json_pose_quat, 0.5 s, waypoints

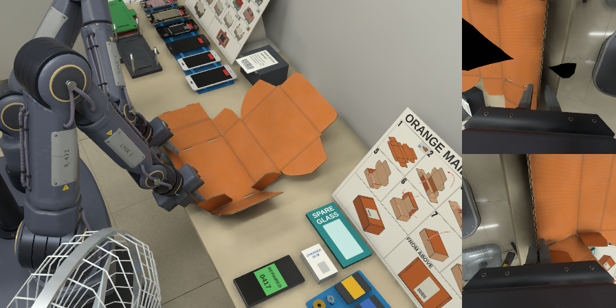R 394 -123 33, 53 1 -85, 85 2 53, 3. L 382 39 45, 52 1 -85, -85 -1 -52, 24. Base. Camera 149 -735 977, 31 57 -76, 90 -44 3
{"right": {"position": [0.394, -0.123, 0.033], "rotation": [0.191, 0.673, 0.687, 0.196], "gripper": 0.003}, "left": {"position": [0.382, 0.039, 0.045], "rotation": [0.195, -0.686, 0.675, -0.190], "gripper": 0.024}, "base": [0.000, 0.000, 0.000]}

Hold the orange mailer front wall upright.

{"right": {"rotation": [0.192, 0.673, 0.687, 0.195], "gripper": 0.000}, "left": {"position": [0.350, 0.062, 0.089], "rotation": [0.077, -0.792, 0.575, -0.189]}}
